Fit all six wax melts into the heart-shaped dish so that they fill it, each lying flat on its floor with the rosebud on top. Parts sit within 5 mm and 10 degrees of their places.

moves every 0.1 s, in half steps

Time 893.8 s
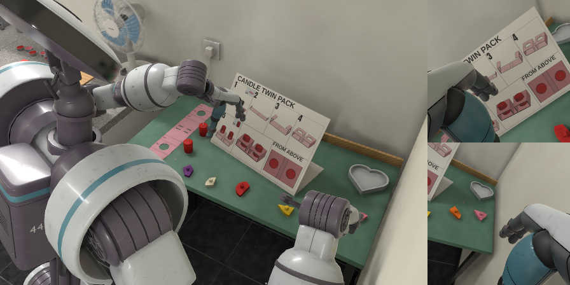C541 R569718404500600500574500567119t521486652i530630654m506630655e512732304 L505714516500600500425500434119t521513652i530370654m506370654e386705537

hold
Ri499500500m500498500
Ri497500500m500476498
Ri494500500m501446482
Ri493500499m502433454
Rm502452448
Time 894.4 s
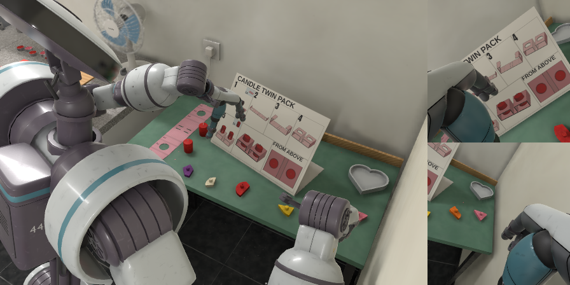C541 R569718404500600500574500567089t521486652i523627654m507565623e512732304 L505714516500600500425500434119t521513652i530370654m506370654e386705537

Rm502479463
hold
Rm501498492
Ri499499500m500500494
Rt500503501i499496500 L502494496500498500500
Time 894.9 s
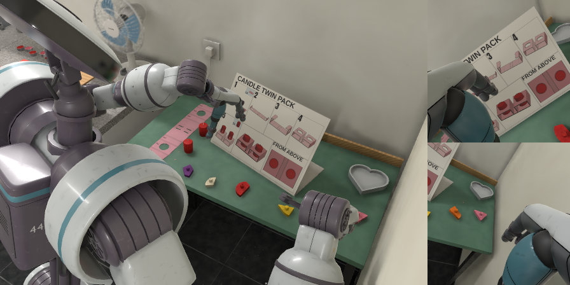C541 R569718404500600500574500567082t521486652i522623655m509554594e512732304 L505714516500600500425500433119t521513652i530370654m506370654e386705537

Rt500507501i500493500 L506486488500494500500
Rt500510501i500493499 L514474476500490500500
Rt500511501i500493499 L518462465500486500500
Rt500510500i500493499 L522448450500480500500e589482506
Rt500510500i500492500 L522436437500474500500e604442525
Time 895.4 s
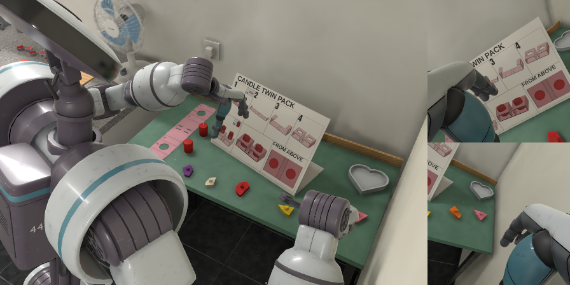C541 R569718404500600500574500567060t522501654i522610655m508555593e512732304 L509705508501600500434500425119t521513652i530370654m506370654e399705537

Rt500511500i500490496 L519438437501476502500e596398544
Rt500509498i501490490 L515450448501482502500e572372553
Rt500510493i502490485 L508462458500486503500e551364552
Rt502510487i503491485 L503466465498486501500e545368541
Rt502511482i502491490 L503464465498486501500e545370531
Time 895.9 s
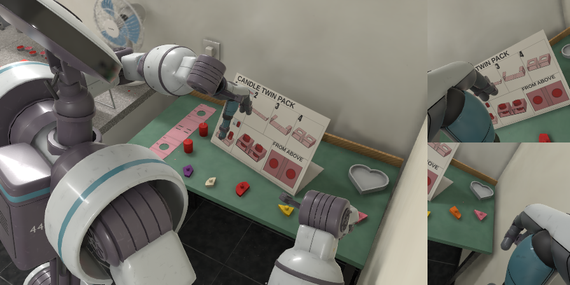C541 R569718404500600500574500567034t523519644i524593637m508555593e512732304 L512694496501600501446501416119t521514652i530370654m506370654e416676548

Ri502491496 L502462458498484501500e552364520
Rt500507492i501490499 L504460451498482501500e559358510
Rt500508498i500495500 L502458448498482501500e563360499
Rt500510499i500495500 L499458447498482501500e561368490
Ri500496500 L498460448498482501500e559380481
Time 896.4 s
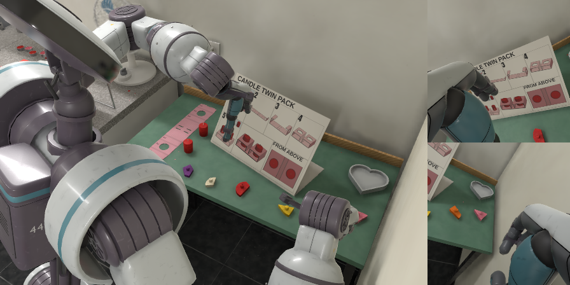C541 R569718404500600500574501567016t524532633i526582635m508555593e512732304 L512685483501600501460501408119t521514652i530370654m506370654e431643550

Rt500507500 L498466458498486501500e548406480
Rt500501500i500498500 L498476468498490501500e533434484
Rt500501500 L499488483e518468491
Rt500501500 L501492494498498501500e506484495
Rt500500499i500498499 Le500498497
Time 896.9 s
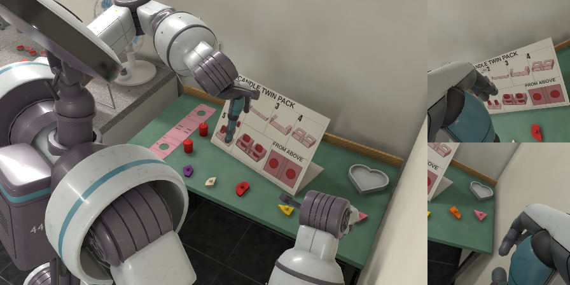C541 R569718404500600500574500567010t524536633i526579635m508555593e512732304 L512680478500600500466500406119t521514652i530370654m506370654e438628546

Rt501500500i500499500
Rt500501500i500501500
Ri500501500 B500501501
B502503504
L498500501 B504507509
B506512515
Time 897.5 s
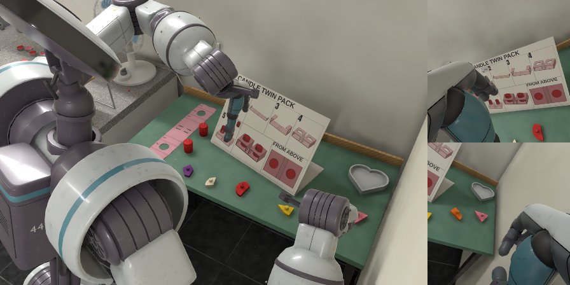C541 R569718406500600500574500568009t524537633i526579635m508555593e512732306 L511680479500600500467500406119t521514652i530370654m506370654e436628548

L499502506500500500500 B507517520
B509522525
B511526530
B513529535
B514532539
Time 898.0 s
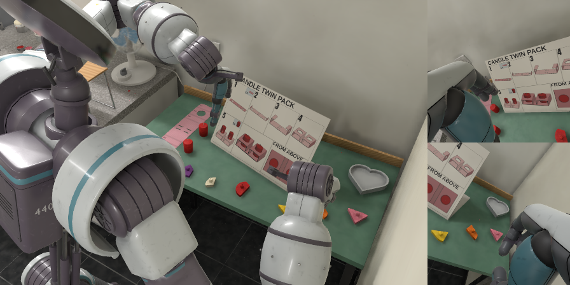C541 R564718428500600500568500573009t524537633i526579635m508555593e516732326 L501680497500600500474500403119t521514652i530370654m506370654e418628560

B516535542
B517537544
B517539547
B517541549
L497498500 B517542550
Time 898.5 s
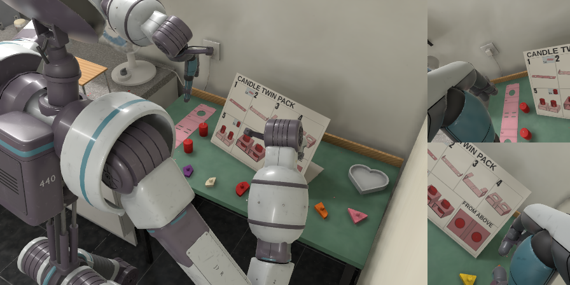C541 R548718473500600500555501584009t524537633i526579635m508555593e518732362 L474680530500600500491500400119t521514652i530370654m506370654e385628577

B518543550
B518543551
B518542550
B517540549
B517539547
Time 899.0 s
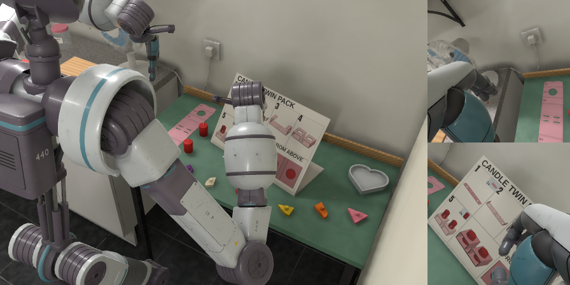C541 R524718516500600499540501592009t524537633i526579635m508555593e514732401 L441680559500600500508500400119t521514652i530370654m506370654e345628589

B516537544
B515534541
B514531537
B513528534
B511525529
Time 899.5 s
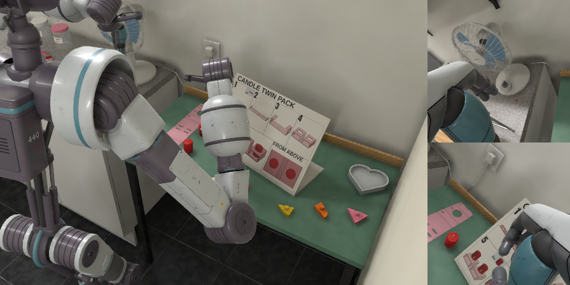C541 R499718546500600499526501596009t524537633i526579635m508555593e506732431 L411680578500600500522500403119t521514652i530370654m506370654e312628594

B509520525
B507516519
B505511514
B503507508
hold
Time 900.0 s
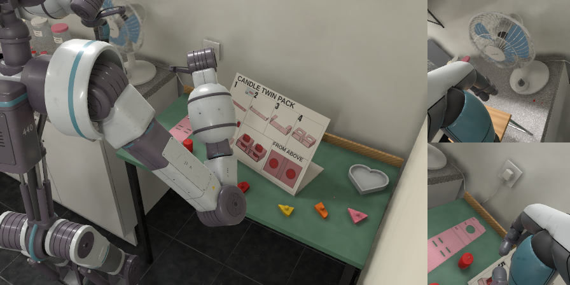C541 R487718559500600499520501598009t524537633i526579635m508555593e501732444 L397680585500600500528500404119t521514652i530370654m506370654e297628595

hold
hold
hold
hold
hold
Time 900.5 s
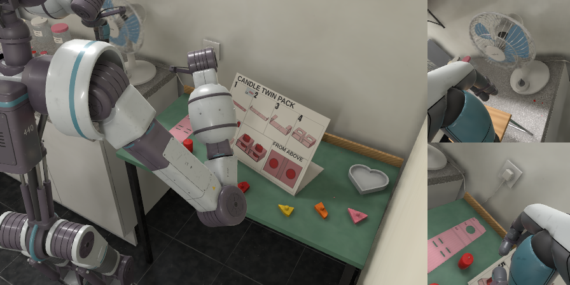C541 R487718559500600500520500598009t524537633i526579635m508555593e501732444 L398680584500600500528500404119t521514652i530370654m506370654e297628595

R502504503500496500500
R507508509500490500500
R516512530500486500500
R521518552502482499500
R521536560502476499500
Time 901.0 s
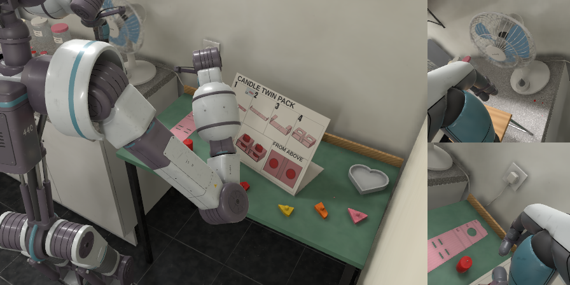C541 R489719563500600500513500599009t524537633i526579635m508555593e503731446 L397680584500600500528500404119t521514652i530370654m506370654e297628595

R514558550500468497500
R504574518501462494500
R495584484503460490500e490500439
R487588451503460488500e482500410
R483588437504462486500
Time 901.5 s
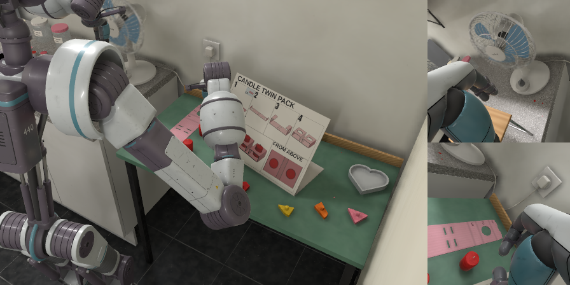C541 R491738566506600501481501598009t524537633i526579635m508555593e503730438 L398680585500600500528500404119t521514652i530370654m506370654e297628595

R482580425506462485500
R485574420506464482500
R490558416506464482500
R494542418508462484500
R499524422507462487500e500444403
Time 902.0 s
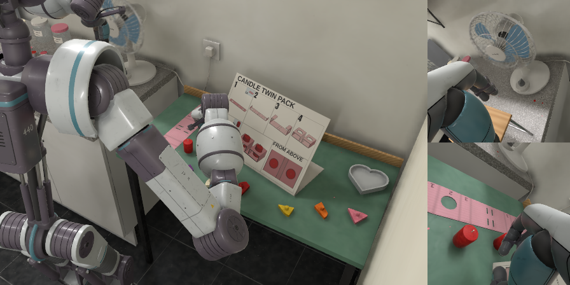C541 R488754549518598509454500589009t524537633i526579635m508555593e499722410 L397680584500600500528500404119t521514652i530370654m506370654e297628595

R501510428507460489500e506440414
R508498435507460492500e514436430
R510494441505460493500
R511488446503460495500
R512486450503460495500
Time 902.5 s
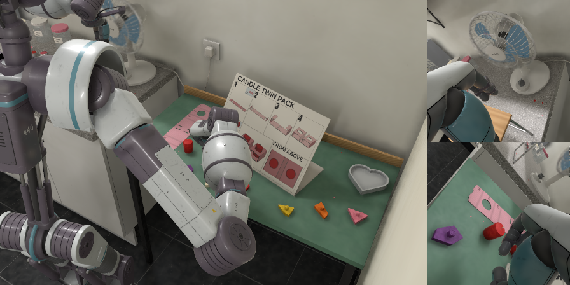C541 R489755533521595523426500568009t524537633i526579635m508555593e502706392 L397680584500600500528500404119t521514652i530370654m506370654e297628595

R513486452503458498500
R513486454502458499500
R513488459500458500500
R513492464499460498500
R512498467497460500500
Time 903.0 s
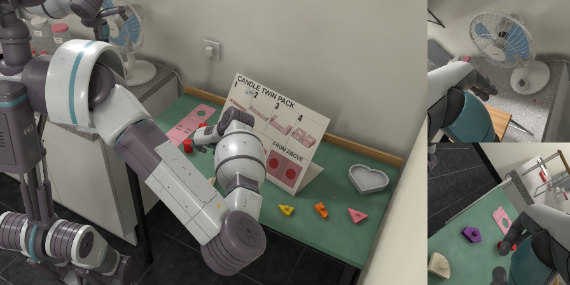C541 R492751521512594533406500534009t524537633i526579635m508555593e506694386 L397680584500600500528500404119t521514652i530370654m506370654e297628595

R511502469497460500500
R509510473498460501500
R507518477498462501500
R504526482497466500500
R503528485497472500500
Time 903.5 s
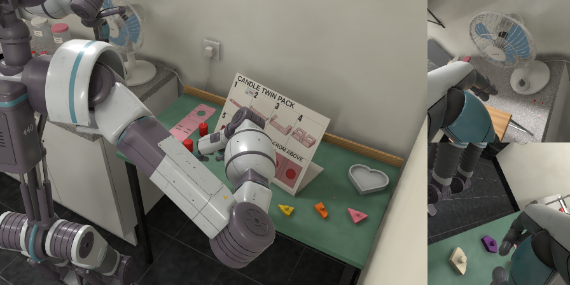C541 R494754514501594535400500502009t524537633i526579635m508555593e512690389 L397680584500600500528500404119t521514652i530370654m506370654e297628595

R502528486497482500500
R502526486
R500516490
hold
hold
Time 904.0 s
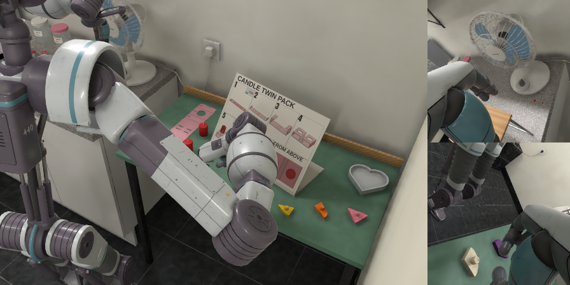C541 R494759511498594534400500494009t524537633i526579635m508555593e512689389 L397680584500600500528500404119t521514652i530370654m506370654e297628595

hold
R496512498
R492526496
R489538493
R489542493
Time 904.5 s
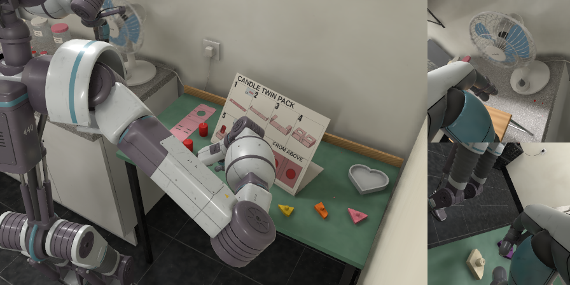C541 R492764510498594534400500494009t524537633i526579635m508555593e511690389 L397680584500600500528500404119t521514652i530370654m506370654e297628595

R491544495
R493542498
R496536498500498500500
R499532498
R500524500
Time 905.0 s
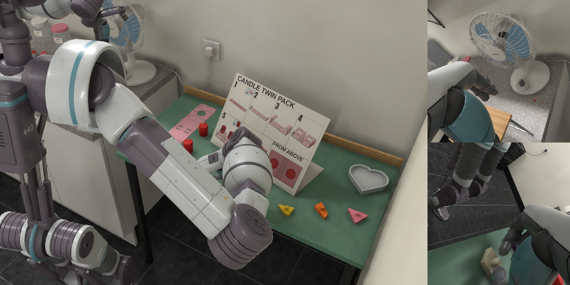C541 R491774510498594534400500493009t524537633i526579635m508555593e510694390 L397680584500600500528500404119t521514652i530370654m506370654e297628595

R500516500
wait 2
R500504500
Rt501499502
hold
R500502500t501501501i500497500
R500500500t501503501i500496500
R500498500i500501500
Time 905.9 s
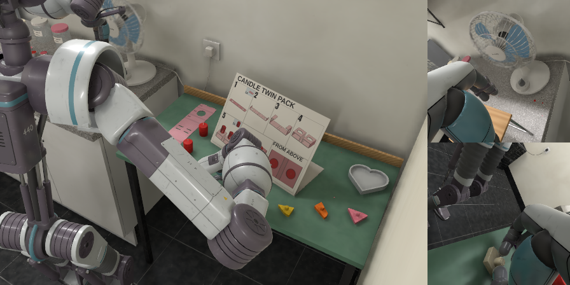C541 R491774510498594534400501493007t523538633i526578636m508555593e510694390 L397680584500600500528500404119t521514652i530370654m506370654e297628595

Rt501500501i500501500
Rt501500500i501497499
Rt501501499i501495498m500500496
Rt501503499i501494498
Rt500504498m500500496
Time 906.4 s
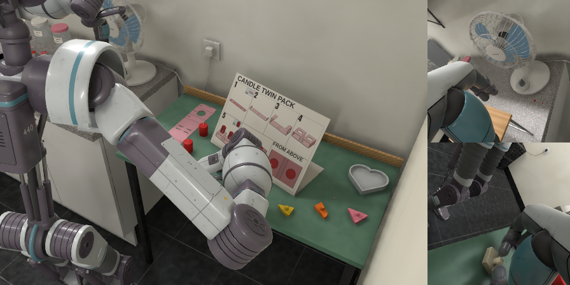C541 R491774510498594534400500493006t524539633i527577635m508555590e510694390 L397680584500600500528500404119t521514652i530370654m506370654e297628595

Rm500500496
Rm500500496
Rm500500496
Ri501495498m500500496
hold
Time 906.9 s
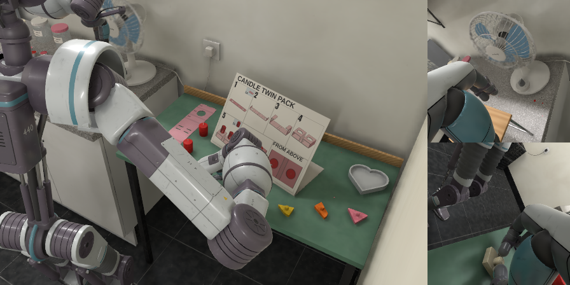C541 R491774510498594534400500493005t524540632i527577635m508555584e510694390 L397680584500600500528500404119t521514652i530370654m506370654e297628595

R500500500t501503500m500500496
hold
hold
Rm500501498
hold
hold
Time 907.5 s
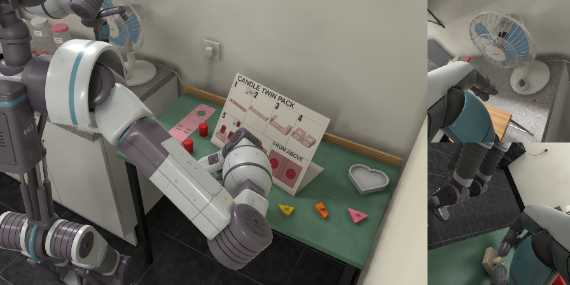C541 R491774510498594534400500493005t524540632i527577635m508556579e510694390 L397680584500600500528500404119t521514652i530370654m506370654e297628595

R500498500t500502500i500497499
Rt501500501i500499500m500499514
R500498500t500502500i500497499m500498513
Rt501504499i501496499m500499506
R500498500m500500496
